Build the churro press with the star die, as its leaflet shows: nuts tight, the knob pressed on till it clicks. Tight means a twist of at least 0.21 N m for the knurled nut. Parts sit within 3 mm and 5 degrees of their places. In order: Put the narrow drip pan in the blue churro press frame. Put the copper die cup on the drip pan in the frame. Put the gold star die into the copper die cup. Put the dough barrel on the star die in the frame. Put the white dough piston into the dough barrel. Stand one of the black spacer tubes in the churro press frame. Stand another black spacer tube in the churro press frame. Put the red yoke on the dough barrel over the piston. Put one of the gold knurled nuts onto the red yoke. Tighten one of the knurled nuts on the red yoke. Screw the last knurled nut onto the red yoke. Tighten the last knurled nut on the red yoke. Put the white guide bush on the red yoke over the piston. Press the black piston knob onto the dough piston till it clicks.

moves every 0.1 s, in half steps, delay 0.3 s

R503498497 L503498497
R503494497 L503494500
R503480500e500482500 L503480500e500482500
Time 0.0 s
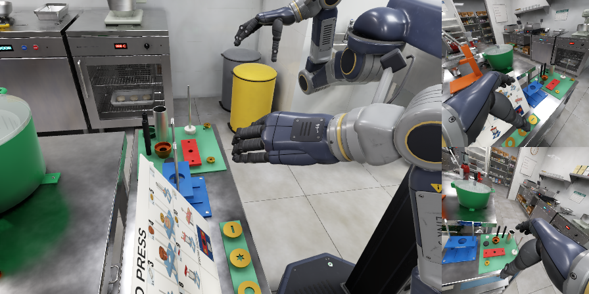C536 R529562458464590474409473531096t515488623i521606624m504606625r487607622l472604602e588595488 L526569346494583556596519482096t515512623i521394624m504394625r487393622l472396602e580603291

R503462500e500466500 L503464497e501464502
R504452499e498454501 L503452497e500456500
R503450497e495452504 L504450499e496454498
R503454497e497454503 L503454500e497456500
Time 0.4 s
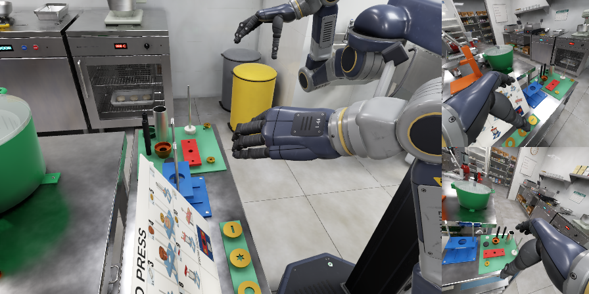C536 R529558458464590474409473531096t515488623i521606624m504606625r487607622l472604602e587591489 L526565346494583556596519482096t515512623i521394624m504394625r487393622l472396602e580598291

R503464497e502466496 L502464499e504464502
R503480500e503482492 L503480497e508480501
hold
R503498497
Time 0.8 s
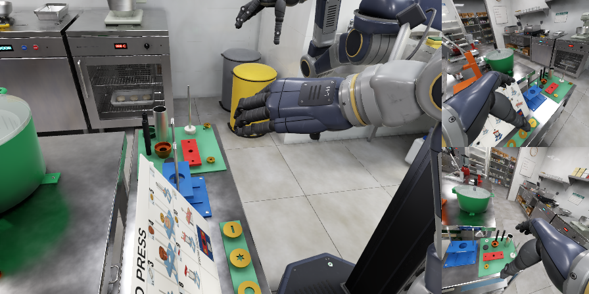C536 R529548458464590474409473531096t515488623i521606624m504606625r487607622l472604602e587581489 L526555346494583556596519482096t515512623i521394624m504394625r487393622l472396602e580589291

hold
hold
hold
B501496498
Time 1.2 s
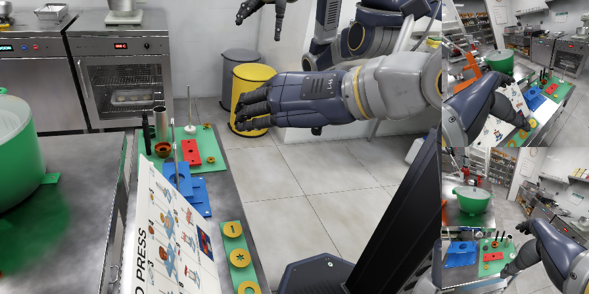C536 R529548458464590474409473531096t515488623i521606624m504606625r487607622l472604602e587580488 L527555346494583556596519482096t515512623i521394624m504394625r487393622l472396602e581588291

B505485493
B510472486
B514460480
B517451476
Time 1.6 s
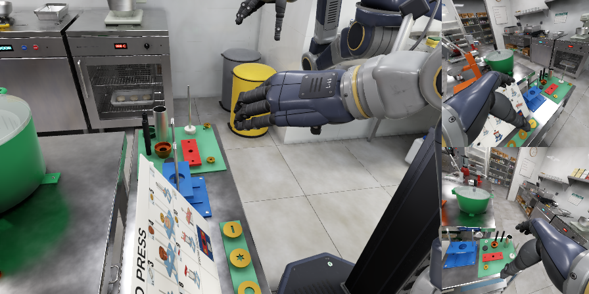C536 R529547460464590475409472532096t515488623i521606624m504606625r487607622l472604602e587580491 L526554348494582556596520481096t515512623i521394624m504394625r487393622l472396602e578588293

B518447474
L503498503 B518448475
B516453477
B513461481
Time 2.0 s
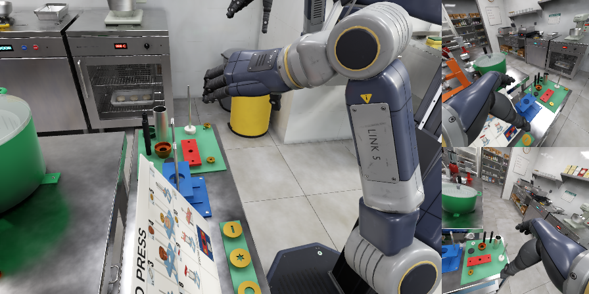C536 R520548486463590477412473538096t515488623i521606624m504606625r487607622l472604602e582580511 L509555374499583556595519474096t515512623i521394624m504394625r487393622l472396602e559588314

B509473486
B505487493
hold
R507494489
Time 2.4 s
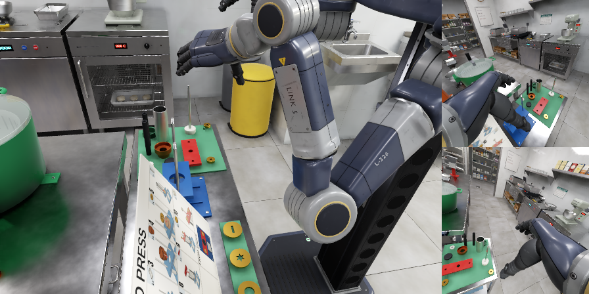C536 R516548508461590479414473544096t515488623i521606624m504606625r487607622l472604602e578580529 L498555397502583556593519468096t515512623i521394624m504394625r487393622l472396602e544588333

hold
hold
hold
hold
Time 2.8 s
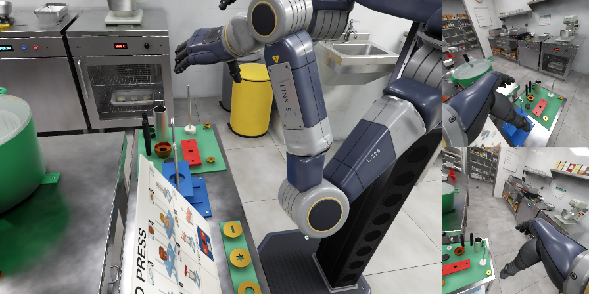C536 R516547506461590480414472543096t515488623i521606624m504606625r487607622l472604602e578580529 L498554396502582557593520468096t515512623i521394624m504394625r487393622l472396602e544588334

hold
hold
hold
hold
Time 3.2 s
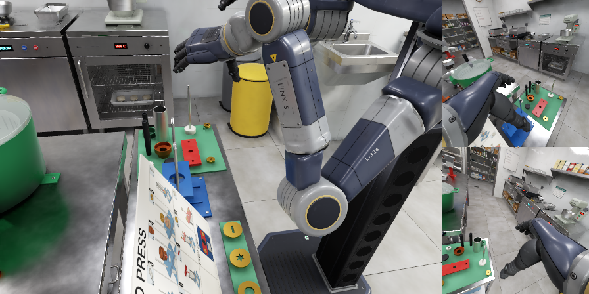C536 R516548508461590479414473544096t515488623i521606624m504606625r487607622l472604602e578580529 L498555398502583556593519468096t515512623i521394624m504394625r487393622l472396602e543588334

hold
Li501500500r500513502l500503502
Li502500500m501500500r501546492l502524507
Lm502500500r502561468l506556494
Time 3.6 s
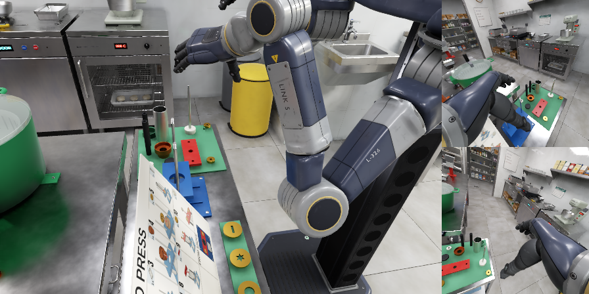C536 R516547508461590480414473544096t515488623i521606624m504606625r487607622l472604602e578580529 L498555397502583556593519468096t515512623i521394624m504394625r487393622l472396602e543588334

Li502500500r502551450l507562465
Lr501521456l504539454
Lr501505475l502511464
Ll501500487
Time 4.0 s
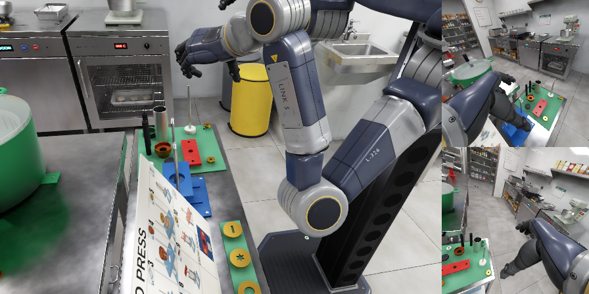C536 R516547508461590479414473544096t515488623i521606624m504606625r487607622l472604602e578580529 L498555397502583556593519468096t515512623i523395624m505394625r488449603l476437606e543588334

Lr501500496l501500498
Lr500500498l501500498
Ri501500500r500487501l500497502 Lr500500498
Ri502500500m501500500r500460494l502476507
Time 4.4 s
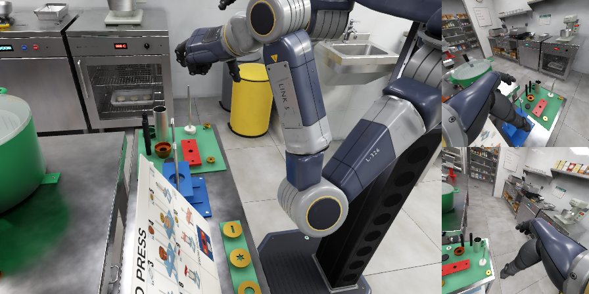C536 R516547508461590479414473544096t515488623i521606624m504606625r487607622l472604602e578580529 L498555397502583556593519468096t515512623i524395624m506394625r490460567l479462562e543588334

Rm502500500r502439468l506444494
Ri502500500m502500500r503448451l507438465 Ll500499499
Rr502474452l505461454
Rr501495473l502489464
Rl500500487
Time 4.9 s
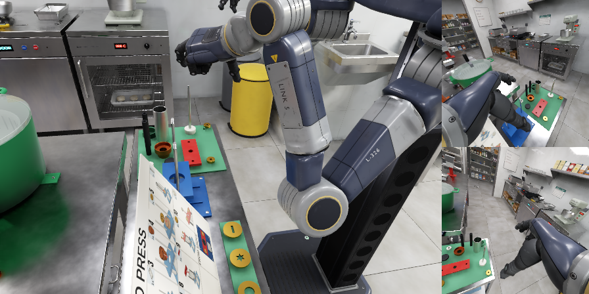C536 R516547508461590479414473544096t515488623i523605624m506606625r489545593l477549597e578580529 L498555397502583556593519468096t515512623i524395624m506394625r490460566l479462560e543588334

Rr500500498l501500497 Lt500498501i500503501m500502500
R489508496497498500500r500500499l501500498 L507508486t500490501i500513501m500510500
R471520496493496498500 L512518468500498500500t500489501i500514501m500512500
R448532497489492496500 L519532445496494498500t500487501i500512500m500512500
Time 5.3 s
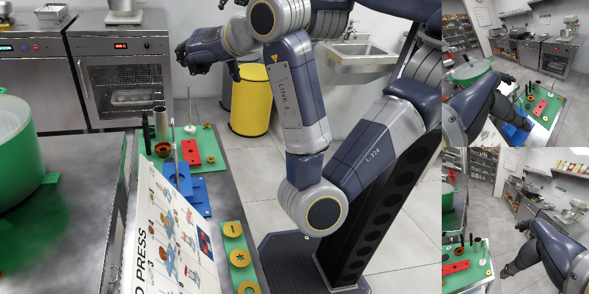C536 R516547508461590480414473544096t515488623i524605624m506606625r490540567l479538562e578580529 L498555397502583556593519468096t515512623i524395624m506394625r490460566l479461560e543588334

R426542497485490495500 L524546427492492497500t500497501i500499500m500501500
R418552494484490493500l500501499 L529554417492488497500t500486501i500504501m500506500r500500498l500500498
R417558492484488493500e471532472 L531556416492488497500t500496500i500502500r500499500l500500499
R420562489482488494500e477532470 L531556416489488496500t500492500i499505500r500500499e569536486
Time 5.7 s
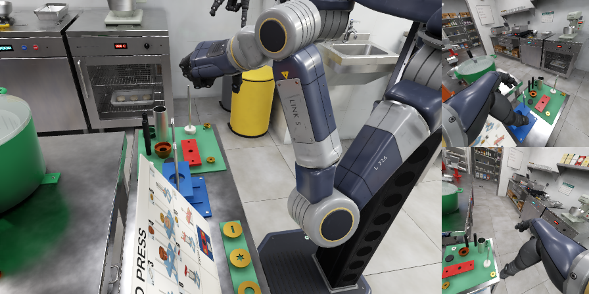C536 R504554507466589470411479541096t515488623i524605624m506606625r490540566l479538561e572586525 L501562386501584554594517471075t515499625i524409626m506407625r490460566l479461560e551594331

R425568486482490494500e477532467 L531556416489488496500t501482498i499511499m500511499r500499498l500499498e574528479
R429572485482490494500 L531558416490488495500t500504499i500498499m500501500r500500501l500500501e573528490
R432574482482490494500 L529560417490488495500t500506499i501498499
R441574480485490495500 L526560417490488495500t499512500i501494500m501495501
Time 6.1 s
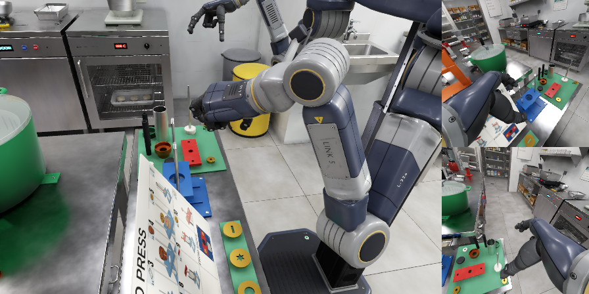C536 R486568504474585455407490534096t515488623i524605624m506606625r490540566l479539560e567593519 L507575367498588548597513480060t515489625i523414626m506413625r490460565l479461558e567603328

R449570480486490496500 L526560417490488495500
R463554484490494498500 L526560417489488496500m500499500
R477536488 L528560418489488496500
R491520492 L528560418489486496500
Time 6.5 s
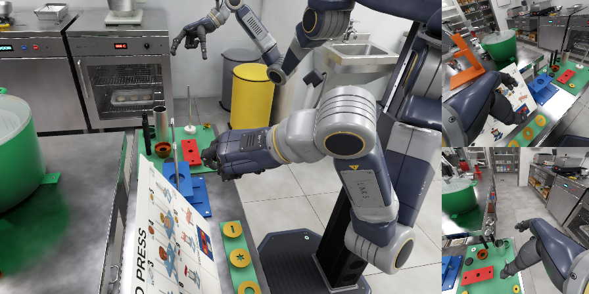C536 R473584500483580442404499527096t515488623i524605624m506606625r490540566l479539560e562598512 L513588349497591542599509489068t515495625i524411625m506412626r490460566l478461560e581609332

R499506496 L525562418489486496500
L524562417490488495500
L523562420490488495500
L522564421489486496500
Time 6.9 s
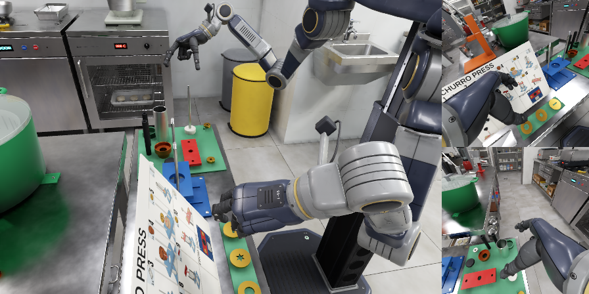C536 R470590498484579441403500526096t515488623i524605624m506606625r490540566l479539560e562600510 L518602330495594534600505498068t515495625i524411625m506411625r490460566l478461560e589613339

L522564421489486496500
L522566421489488496500
L522568421489488496500
L520568422490488495500
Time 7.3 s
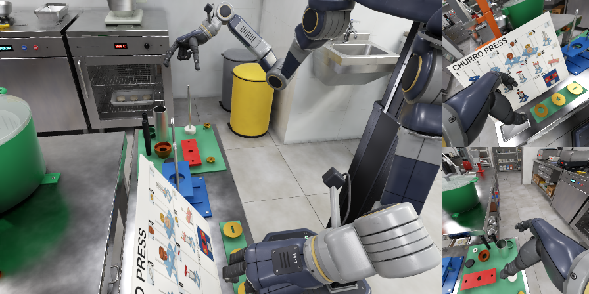C536 R469590498483579441404500526096t515488623i524605624m506606625r490540566l479539560e562600509 L523617312496596527600502508068t515495625i524411625m506411625r490460566l478461560e593614343

L520568425492488497500
L518568432493492498500e509498492
L514564443e508498485
L510552460
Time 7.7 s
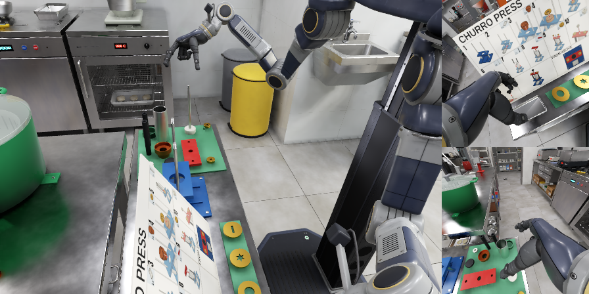C536 R469590498483579441404500526096t515488623i524605624m506606625r490540566l479539560e562600510 L527632295497598521599500516068t515495625i524411625m506411625r490460566l478461560e594614343

L506538479
L503522492
hold
hold
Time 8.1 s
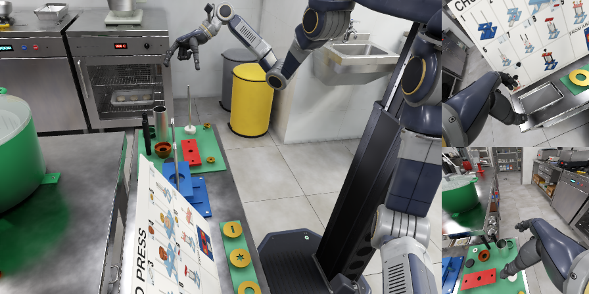C536 R469590498483579441404500526096t515488623i524605624m506606625r490540566l479539560e562600510 L529643286497598519598499518068t515495625i524411625m506411625r490460566l478461560e595614340

hold
hold
hold
R503498500
hold
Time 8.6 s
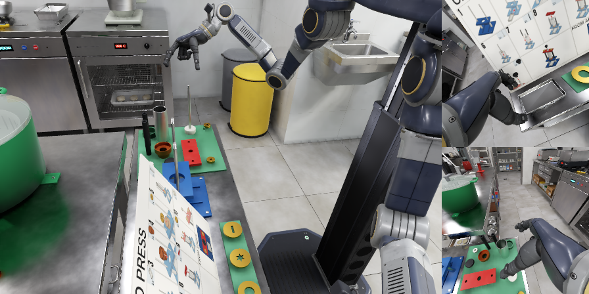C536 R470590498483579441404500526096t515488623i524605624m506606625r490540566l479539560e562600510 L529645285497598519598500518068t515495625i524411625m506411625r490460566l478461560e595614341

hold
R503498500 L501516502500498500500
L501532504
L500538506
L500538506
L501532507
L502524506
